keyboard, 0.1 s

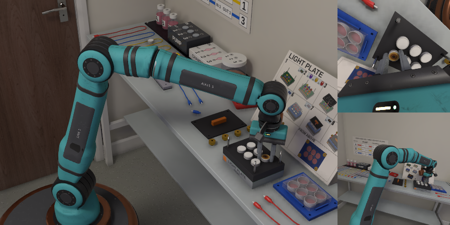R 295 1038 1276, 0 100 1, -96 0 30, 28. Base. Camera 1110, -1 56 83, 100 2 0

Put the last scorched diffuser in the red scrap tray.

> r8 x28
